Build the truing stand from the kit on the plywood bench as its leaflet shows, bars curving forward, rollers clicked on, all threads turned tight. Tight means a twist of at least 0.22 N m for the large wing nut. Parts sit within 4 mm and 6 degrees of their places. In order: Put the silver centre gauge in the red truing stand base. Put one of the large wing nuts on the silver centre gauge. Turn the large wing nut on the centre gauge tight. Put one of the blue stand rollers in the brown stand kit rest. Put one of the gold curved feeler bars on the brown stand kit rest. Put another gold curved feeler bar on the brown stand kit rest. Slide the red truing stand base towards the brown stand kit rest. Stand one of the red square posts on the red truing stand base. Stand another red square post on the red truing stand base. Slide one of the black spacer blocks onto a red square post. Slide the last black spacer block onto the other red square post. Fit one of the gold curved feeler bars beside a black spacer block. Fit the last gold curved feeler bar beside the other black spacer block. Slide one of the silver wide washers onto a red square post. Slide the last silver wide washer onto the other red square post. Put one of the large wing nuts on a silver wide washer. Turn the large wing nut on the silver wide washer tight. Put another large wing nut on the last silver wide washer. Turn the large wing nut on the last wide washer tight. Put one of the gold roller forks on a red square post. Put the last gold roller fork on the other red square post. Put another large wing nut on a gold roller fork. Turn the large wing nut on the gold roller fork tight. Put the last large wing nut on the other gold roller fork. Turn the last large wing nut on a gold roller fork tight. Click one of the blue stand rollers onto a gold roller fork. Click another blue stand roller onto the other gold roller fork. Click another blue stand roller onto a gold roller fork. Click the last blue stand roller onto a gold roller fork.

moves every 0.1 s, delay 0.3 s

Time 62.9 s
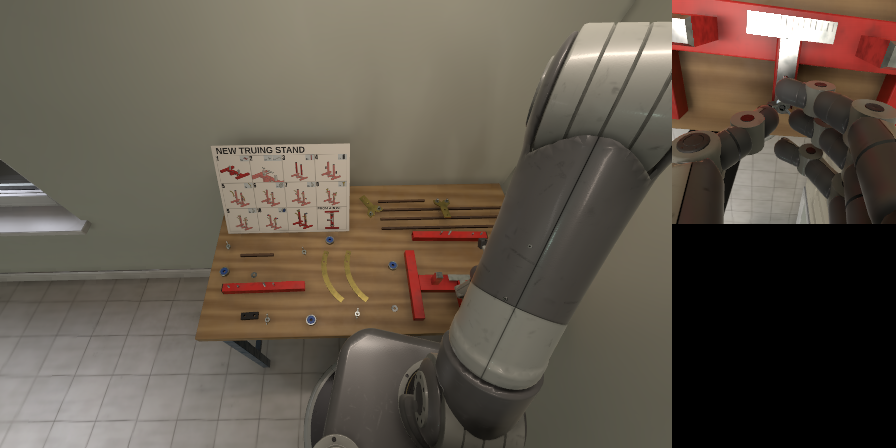C557 R598696317500600500599500515008t500483676i530501672m500514678r470502672e559537301

R500509500
R500506500500504500500
R500503500500524500500t500500499
R500501500500545500500t500501499
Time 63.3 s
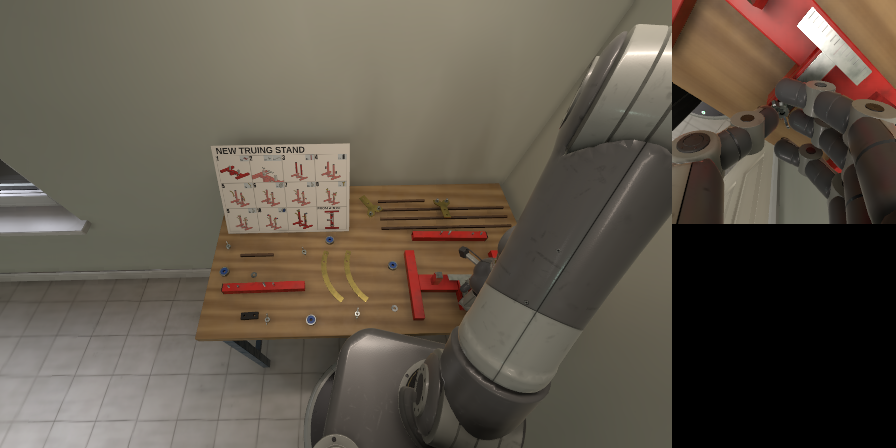C557 R598699317500600500580500561008t500483676i530501672m500514678r470502672e566538300

R501501500500554500500
R500501500500556499500t500503499m500500501e479506515
R500500500500556499500m500499501
R500500500500556500500t500504498
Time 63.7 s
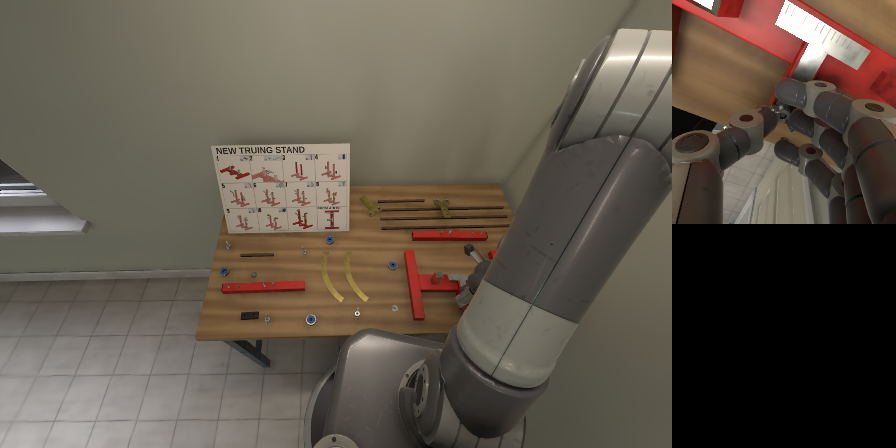C557 R598700317500600500595500530009t500482676i530501672m500515678r470502672e564539303

R501501500500556500500t500505498m500498500
R501501500500556499500t500505499m500497499
R500500500500555499500
R500500499500555500500
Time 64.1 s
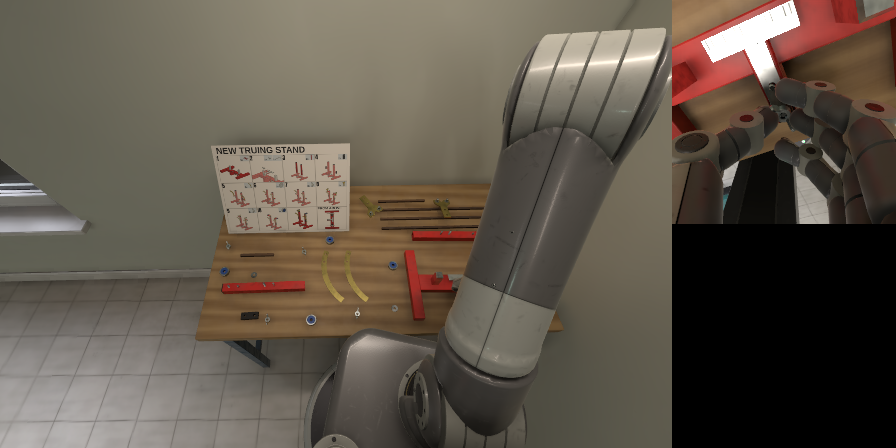C557 R598700316500600500586500448009t500483676i530501672m500515679r470502672e556542309

R500501499500555500500
R500501499499555500500t500499500m500499498
R500500499499555500500m500498498
R500500499500552500500m500498498
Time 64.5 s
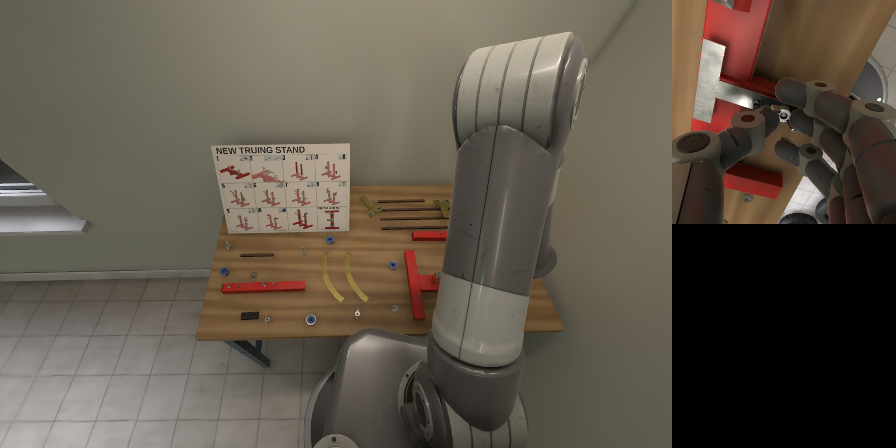C557 R598700316500600500518500402008t500484676i530501672m500515679r470502672e546547315

R500501500500536500500m500497498
R500501500500519500500t500502499m500497499
R500500499500508500500t500503499m500498500
hold
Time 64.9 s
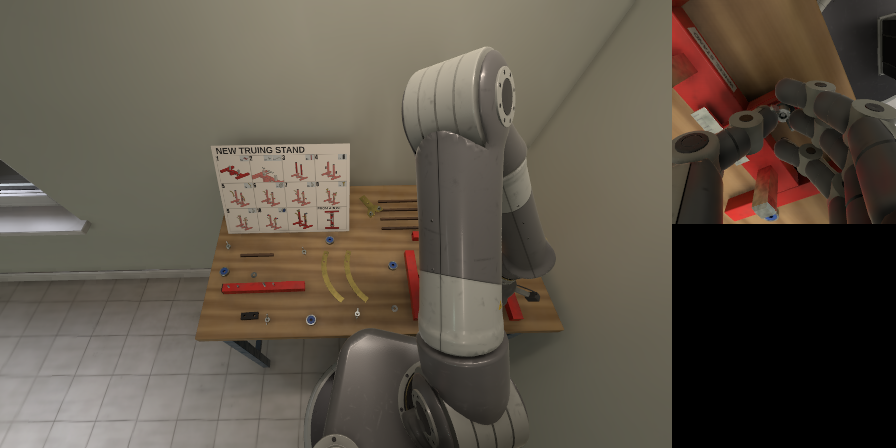C557 R597700316500600500440500420009t500482676i530501672m500515677r470502672e536554322

hold
R500499500500484500500
R501497500500470500500
R501491500500473500500t500501500m500501501
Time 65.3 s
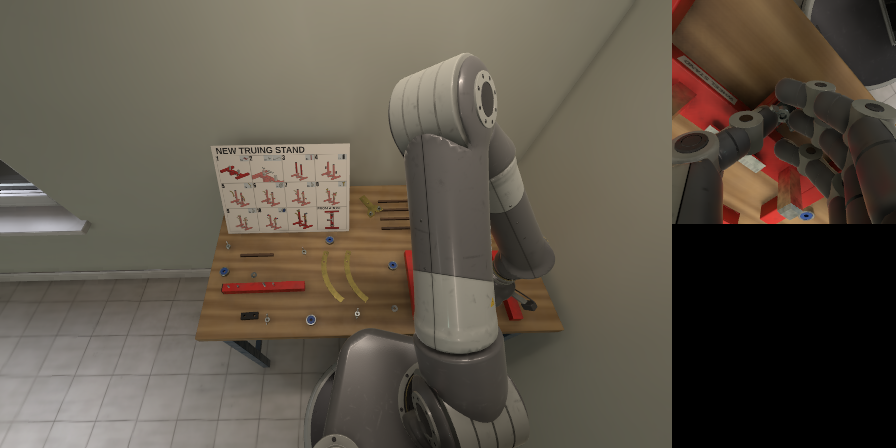C557 R597700316500600500427500432009t500482676i530501672m500514677r470502672e534556323

R500484500500483500500
R500482500500492500500
R500484500
R500490500
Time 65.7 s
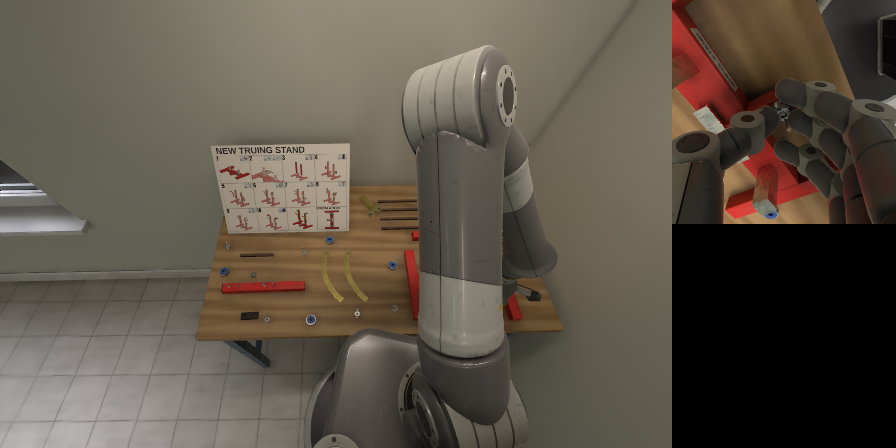C557 R597698316500600500451500413006t500484676i530501672m500513678r470502672e537551320

R500495500
hold
hold
R500500500
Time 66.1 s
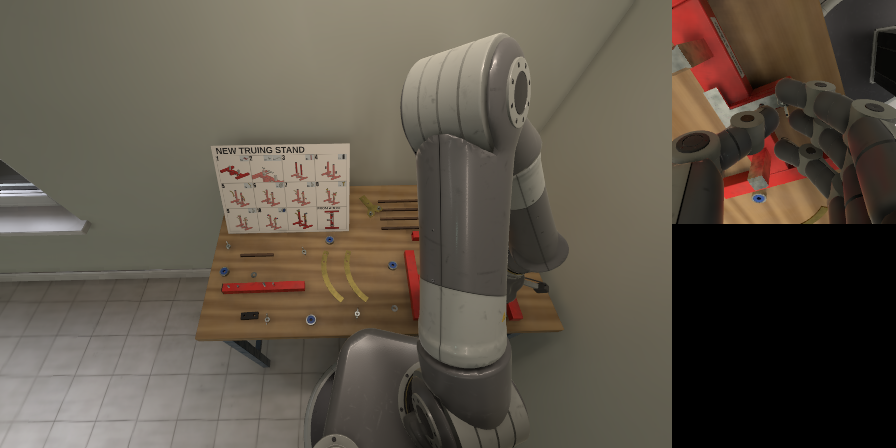C557 R598692316500600500458500409008t500483676i530501672m500515678r470502672e534546314

hold
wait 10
R500501500500476500500
R500503499500453500500
R501503499500446500500
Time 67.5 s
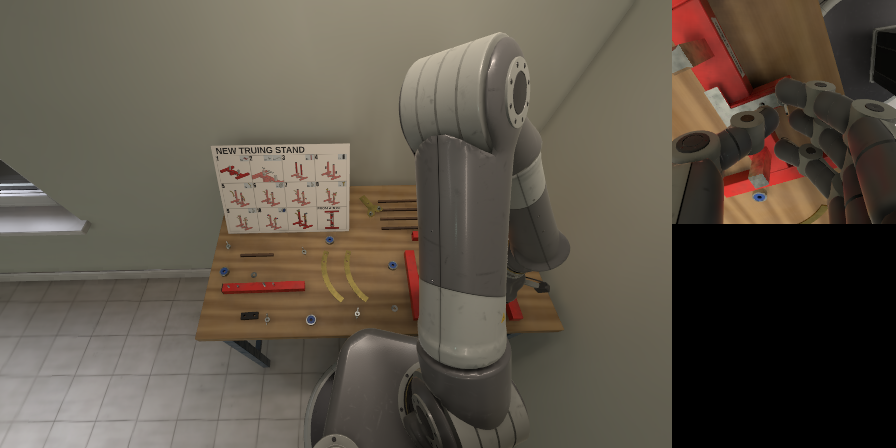C557 R598691316500600500457500410008t500483676i530501672m500515678r470502672e534546314

R501503500500446500500
R501503501500445500500
R501503500500445500500
R501503500501445500500
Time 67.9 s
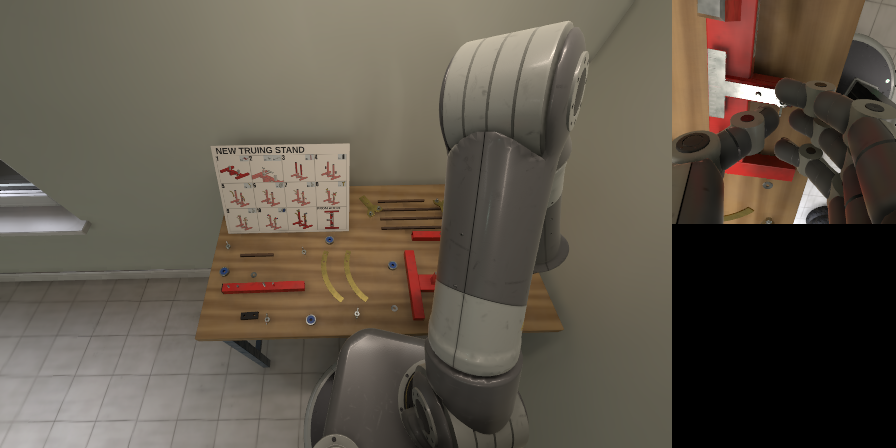C557 R597693316500600500522500403008t500483676i530501672m500515678r470502672e542542309

R500503501501445500500
R500503501500446500500
R500503501500446500500
R500503500500446500500
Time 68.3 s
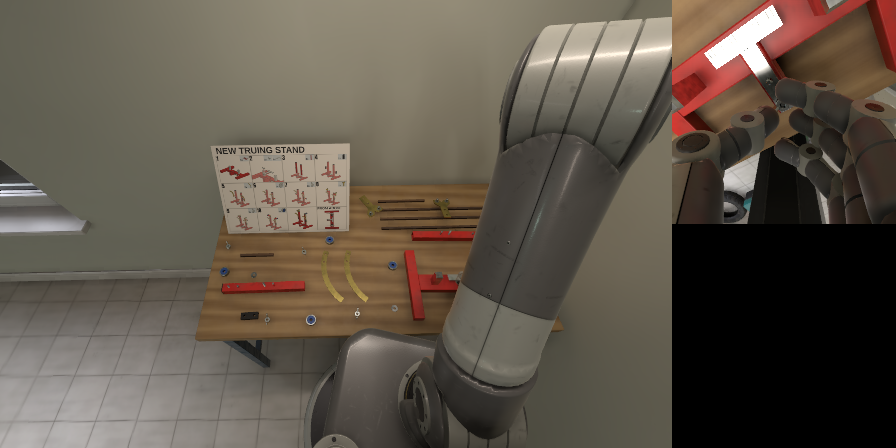C557 R598694316500600500588500452008t500483676i530501672m500515678r470502672e553538303

R500503500500446500500
R500503501500445500500
R500504501500449501500
R500507500500469501500
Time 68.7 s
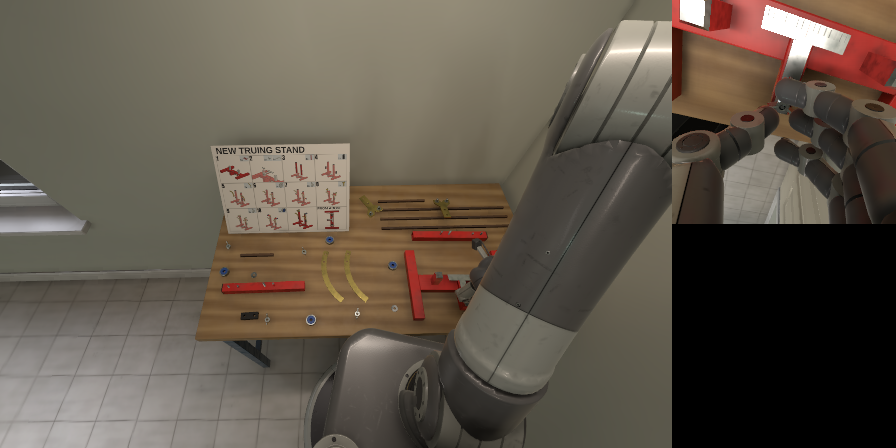C557 R598696317500600500594500533008t500483676i530501672m500515678r470502672e561536298

R500510500500490500500
R499509500
R500506500500504500500
R500503500500523500500
